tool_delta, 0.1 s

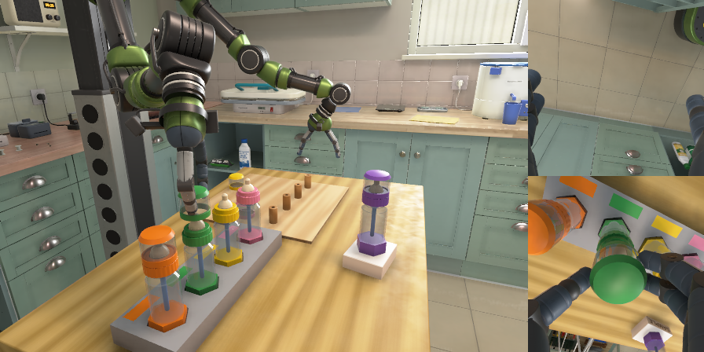R -114 207 498, 0 100 3, -7 -3 100, 38, tips 0 -27 144, 12 28 146, -12 28 146. L 203 367 1299, 0 100 0, -96 0 26, 126, tips 0 75 145, 12 -74 147, -12 -74 147. Base. Camera 1262, -1 33 94, 100 2 0

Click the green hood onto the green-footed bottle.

R500499518500499500485t500529488i500475491m500475492 L500500500500500500500 B500500500
